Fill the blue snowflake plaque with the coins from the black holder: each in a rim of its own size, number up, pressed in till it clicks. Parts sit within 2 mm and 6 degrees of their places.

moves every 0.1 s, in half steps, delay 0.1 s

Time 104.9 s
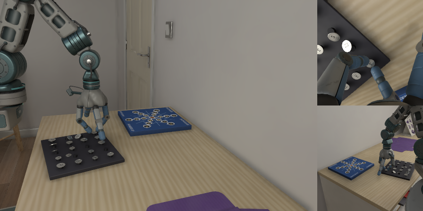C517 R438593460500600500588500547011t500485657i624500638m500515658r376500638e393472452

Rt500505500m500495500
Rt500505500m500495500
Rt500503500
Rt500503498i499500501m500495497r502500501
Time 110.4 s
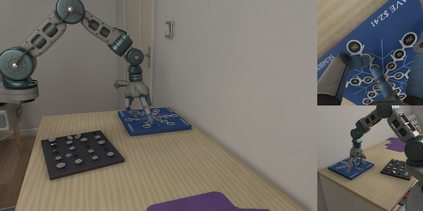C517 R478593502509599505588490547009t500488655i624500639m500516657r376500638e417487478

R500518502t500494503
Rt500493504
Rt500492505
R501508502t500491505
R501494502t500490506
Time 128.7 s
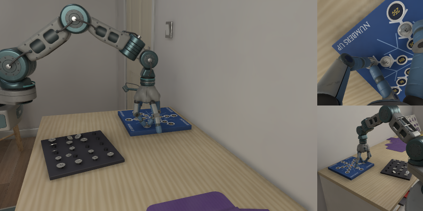C517 R488593480500600500588500547008t500486657i615500646m500513657r386500646e425495468

R500498500500500498500i507500494
R502494500503500497500
R505492503506500493500
R515494508507500487500r499500500
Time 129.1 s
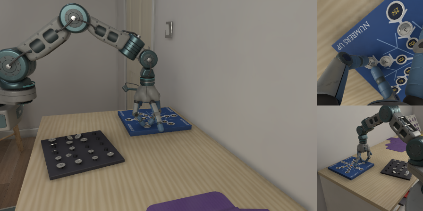C517 R488592481502600501588498547014t500484658i623500639m500516657r377500638e424493467

R518498510508500485500r500500501
R511504505r499500500
R502514500
R495522497
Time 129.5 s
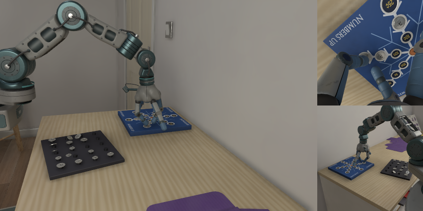C517 R491592482509599505588490547014t500484658i624500638m500516657r376500638e423492466

R490526498
hold
Rt500494503
Rt500492504
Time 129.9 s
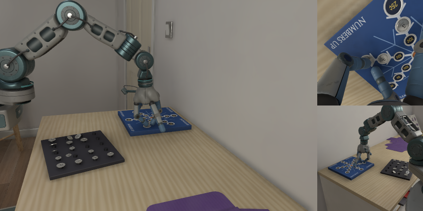C517 R490594481509599505588490547008t500490654i624500638m500516657r375500638e423492466

Rt500491505
R501512502t500490506
R500500502t500489506
R494484499t500489506
R480468489500500502500t500490505
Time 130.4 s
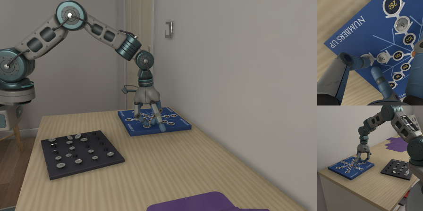C517 R490593482509599505588490547012t500485657i624500638m500516657r375500638e422491466

R465460473500500502500t500496502
R442472458497500503500t500504498
R425488443497500505500t500506497
R418494439
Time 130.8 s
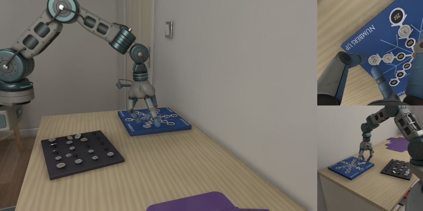C517 R481587475508600504588492547017t500480660i624500638m500516657r375500638e414483461

R416496437499500504500
R416498439499500506500t500501499
R416500439499500506500
R416498439497500505500
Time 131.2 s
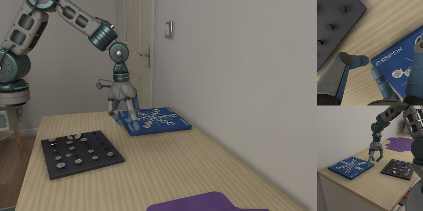C517 R465586463506600503588494547014t500484658i624500638m500516657r375500638e404477454

R416498439497500505500
R418498439499500506500
R421498442499500506500
R431498451e452488468
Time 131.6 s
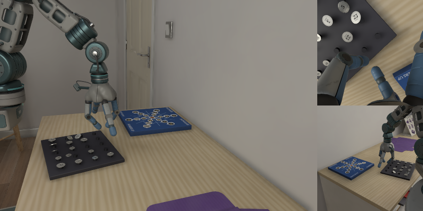C517 R445586449503600501588497547013t500484657i624500638m500516657r375500638e389471445

R447500463499500504500e463494475
R465500473499500504500e477496484
R481500485
R491500494
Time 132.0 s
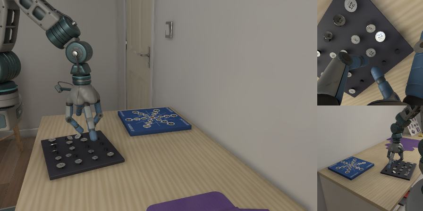C517 R435585441501600501588499547013t500484657i624500638m500516657r375500638e382470441

hold
hold
hold
R495512511
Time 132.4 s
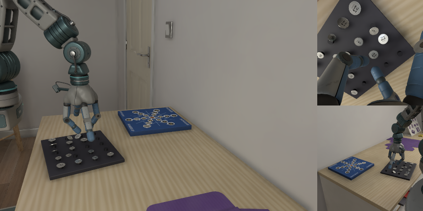C517 R434585441500600500588499547013t500484657i624500638m500516657r375500638e382470441

R493524519498500501500
R494528515
R499526506
R500522500
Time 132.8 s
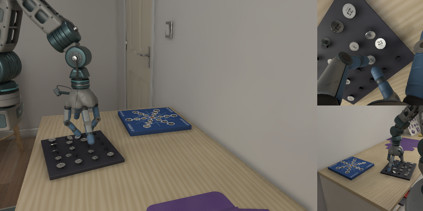C517 R433591443500600499588501547013t500484657i624500638m500516657r375500638e387471443

R500516500
R500510502
R500506500
R500502500
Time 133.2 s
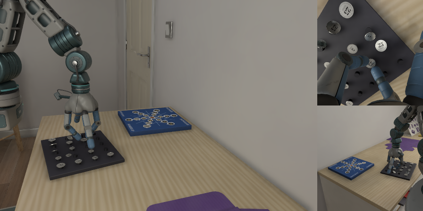C517 R433593444500600499588501547013t500484657i624500638m500516657r375500638e389471443

hold
hold
Rt500505500m500495500
hold
Rt500505500
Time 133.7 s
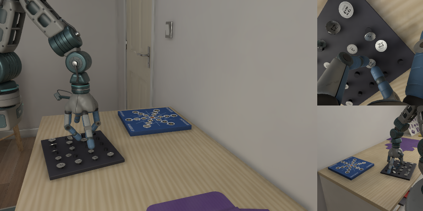C517 R433593444500600499588500547010t500486657i624500638m500515657r375500638e389471443

Rt500505500m500495500
Rt500501500m500499500
Rt500503498i499500500m500495497r501500501
Rt500506496i497500503m500490494r504500504
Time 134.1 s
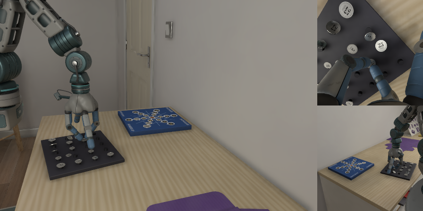C517 R433593444500600499588500547004t500489658i624500638m500512658r375500638e389471443

Rt500508495i493500506m500487492r507500506
Rm500487493r507500506
Ri493500505r507500506
Ri493500505r507500505
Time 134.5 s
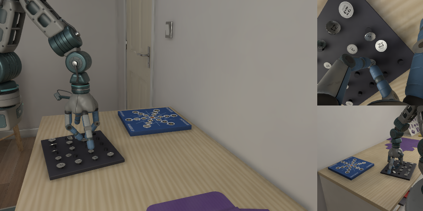C517 R433593444500600499588500547005t500489657i617500644m500513658r383500644e389471443

Ri493500505r507500505
Ri493500505r507500505
R500492500i493500505r507500505
R500478500i493500504r507500505
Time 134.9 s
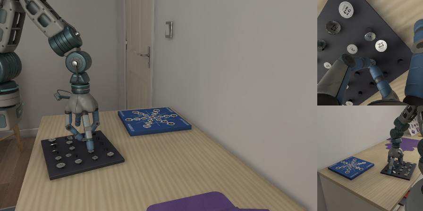C517 R433593444500600499588501547005t500489657i609500650m500513658r391500650e388471443

R507468512i493500504r505500503
R521468534i494500503r501500500
R536478558i494500503r498500499
R549490579i495500503r501500500
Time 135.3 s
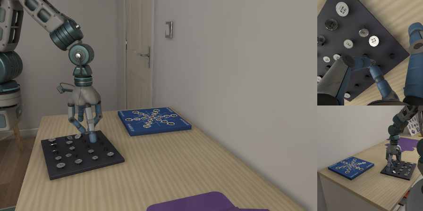C517 R436587448500600499588500547005t500489657i602500653m500513658r395500652e386470445

R557498589i496500502r503500502
R558502594i497500501r501500501
R558502594r502500501
R558500594r500500499
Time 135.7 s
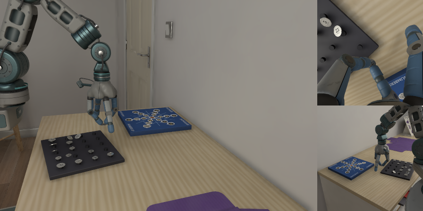C517 R448587467499600499588501547005t500489657i598500656m500513658r395500653e395472455

R558500594r498500499
R558500594r501500500
R554504587r504500502
R545508572r501500500
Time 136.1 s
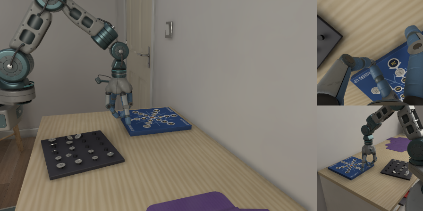C517 R462587489499600499588501547005t500489657i597500656m500513658r397500653e408479470

R533510553r502500501
R522508536r503500501
R512506519
R504502507
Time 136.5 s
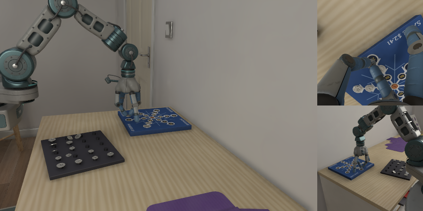C517 R467589498499600499588501547005t500489657i597500656m500513658r399500654e412482476

Rr503500501
R500500500502500499500
hold
hold
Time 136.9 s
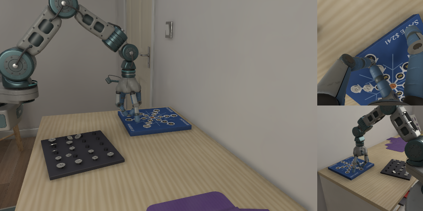C517 R467589498500600500588500547005t500489657i597500656m500513658r403500656e412482476

R500510500
R500520500
R500520500
R500514500
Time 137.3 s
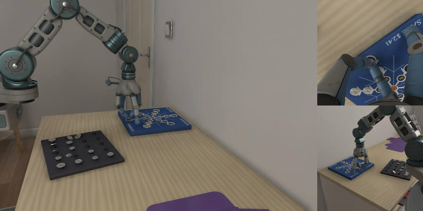C517 R467592498500600500588500547005t500489657i597500656m500513658r403500656e413483477

R498508500
R500506500
R500504500
hold
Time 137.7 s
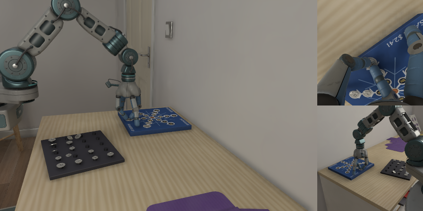C517 R467593498500600500588500547005t500489657i597500656m500512658r403500656e414484477

hold
R500500500
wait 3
Rt500507496i502500499m500488493r498500499
Rt500503498i510500495m500493496r490500495
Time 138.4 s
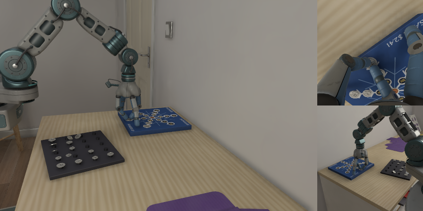C517 R467593498500600500588500547005t500489657i597500656m500513658r403500656e414484477

Rt500498500i520500488m500500499r483500491
Rt500495500i520500488m500503500r479500487
Ri514500490m500504500r483500488
Ri511500491r489500491
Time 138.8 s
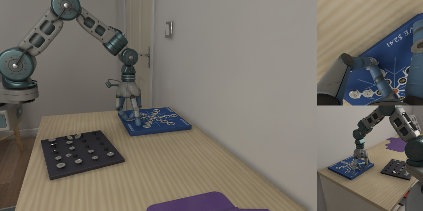C517 R467593498500600500588500547006t500487657i613500647m500513657r389500648e414484477

R502498500r493500494
R502494500501500496500r496500496
R506490501504500493500
R513492507507500487500
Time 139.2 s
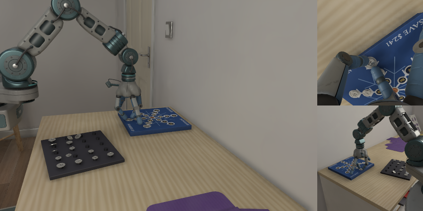C517 R467592498502600501588498547013t500484657i623500639m500516657r377500639e413483476

R518498510508500485500
R511506507
R502514500
R497520497
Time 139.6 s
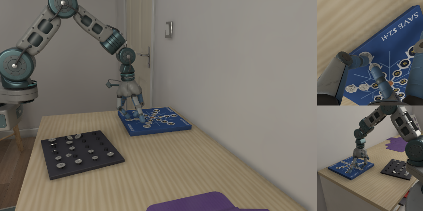C517 R470592500509599505588490547013t500484657i624500639m500516657r376500638e412482476

R494522499t500499501
R496520499
Rt500495504
Rt500494504m500499500
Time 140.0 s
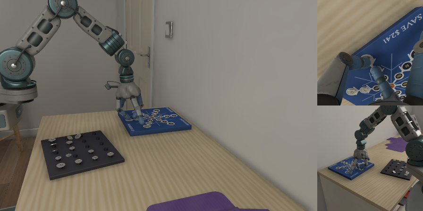C517 R469594499509599505588489547009t500488655i624500639m500517657r376500638e412482476

Rt500493505
R502512500t500491505
R502500500
R497484497t500490505
R487468485500500502500t500490504
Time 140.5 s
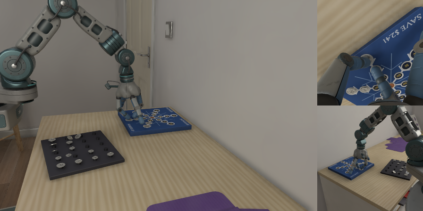C517 R469593499509599505588490547012t500485658i624500639m500516657r376500638e411482475

R475460465500500502500t500497501
R458474441497500503500t500503498
R447488422t500505497
R442494416499500504500t500505498
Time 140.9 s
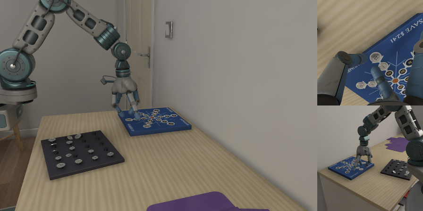C517 R463587490508600503588492547016t500480659i624500639m500516657r376500638e403476467

R440498416499500506500
R439498418
R439498418497500503500
R441498418497502503500
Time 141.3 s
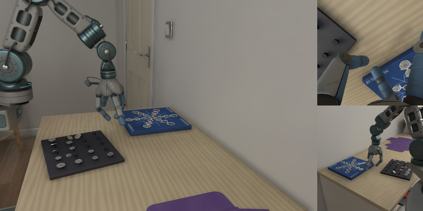C517 R450586472506600503588494547012t500484658i624500639m500516657r376500638e393471457

R441498418499502506500
R442498416499500506500
R440498416
R441498418497500503500
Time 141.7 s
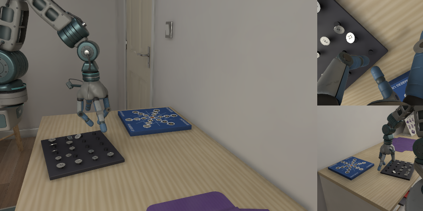C517 R439586456503600502588496547012t500484658i624500639m500516657r376500638e385469449

R444498423497500505500
R452500433e464498461
R461500446497500503500e470500462
R474498463e480500473
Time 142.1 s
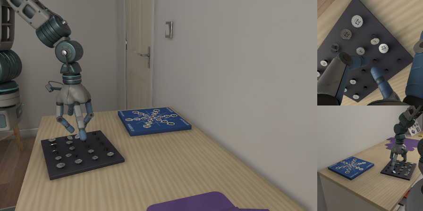C517 R427585440501600501588499547012t500484658i624500639m500516657r376500638e376468441

R486500480e489500485
R496500493
hold
hold
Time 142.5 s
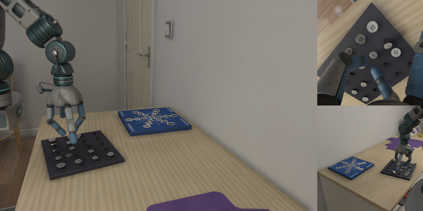C517 R423585435500600500588500547012t500484658i624500639m500516657r376500638e372468437

hold
R498514510
R496526518e519506496
R497530514e522508493
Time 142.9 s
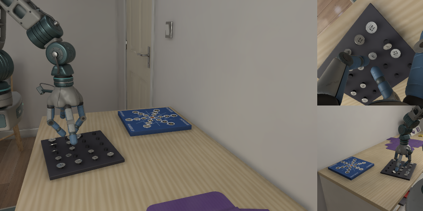C517 R423588437500600499588500547012t500484658i624500639m500516657r376500638e375469437

R497526503e522508495
R500520502e517508496
R500516502e512508495
R500510498
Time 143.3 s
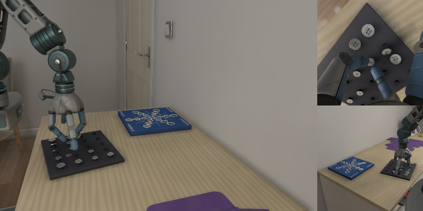C517 R422592437500600499588500547012t500484658i624500639m500516657r376500638e378470436

R500506500
hold
hold
hold
Rt500506500m500495500
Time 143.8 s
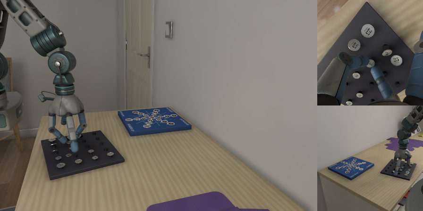C517 R422593437500600500588500547012t500484658i624500639m500516657r376500638e379470436

hold
Rt500506500
Rt500506499m500495500
Rt500505500m500495500
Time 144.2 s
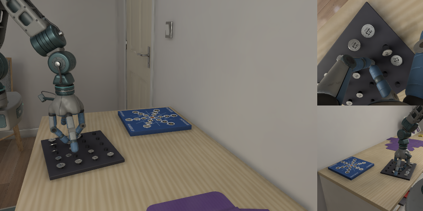C517 R422593437500600500588500547002t500491658i624500639m500511658r376500638e379470436

Rt500502499m500498499
Rt500504497i499500501m500493496r501500501
Rt500507495i496500504m500489493r503500503
Rt500509495i493500506m500487492r506500505
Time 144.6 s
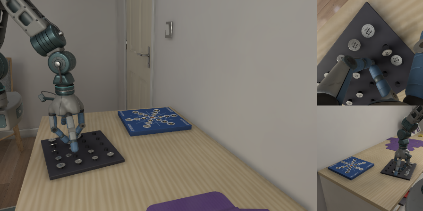C517 R422593437500600500588500547001t500491658i623500639m500511658r377500639e379470436

Ri493500506r507500505
Ri493500506r507500505
Ri493500505r507500505
Rt500508495i493500505r506500504
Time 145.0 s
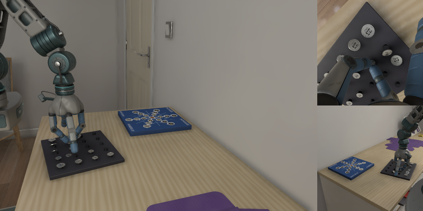C517 R422593437500600500588500547001t500491658i615500646m500512658r384500644e379470436

R500492500r506500504
R500478500i494500504r506500504e478498491
R508470510e477498493
R522468530i495500503r504500503
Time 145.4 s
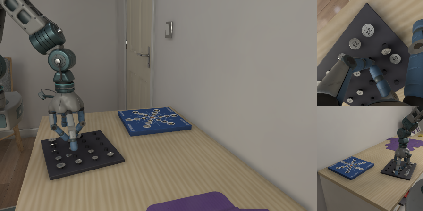C517 R423590438500600500588500547001t500491657i608500651m500512658r391500649e375470435

R540476557r505500503
R553490578
R559500588i497500501r505500503
R563502591
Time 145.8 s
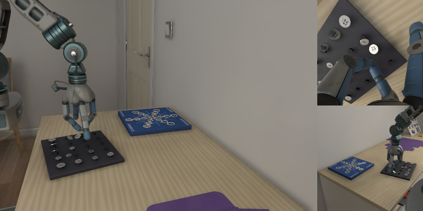C517 R433587453500600499588500547001t500491657i604500653m500512658r396500652e383471442

R563500591i497500501r504500503
R563500591i495500502r505500503
R563500591
R561500590
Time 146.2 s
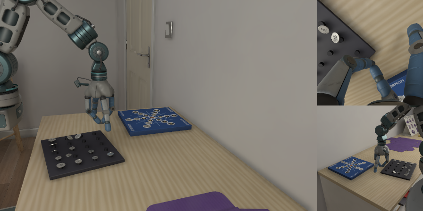C517 R447587472500600499588501547001t500491657i599500655m500512658r401500655e395475454

R561500590
R563500589
R563500591
R563500591
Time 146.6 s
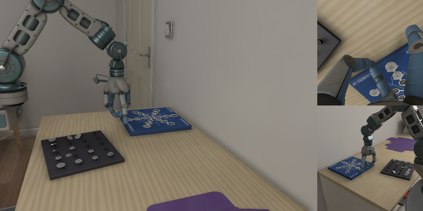C517 R458587489500600499588501547001t500491657i598500655m500512658r402500656e404479464

R561500590
R561502590
R556504583
R549508569
